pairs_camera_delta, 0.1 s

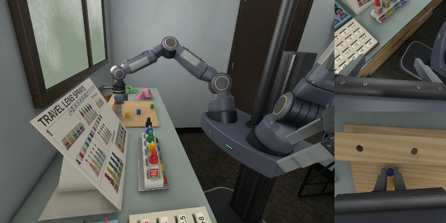R -264 11 930, -6 93 36, -27 -36 89, 14. L 243 74 328, -50 58 64, 64 -25 72, 110. Base. Camera 410, 6 -93 -37

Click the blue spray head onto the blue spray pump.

R: position x=+13 y=-33 z=-29 rotation rx=+0.1 ry=-0.1 rz=+0.2 grip=-7 | L: position x=+1 y=+0 z=+0 rotation rx=-0.1 ry=+0.0 rz=+0.1 | base forward=+0 left=+0 turn_left=+0.0
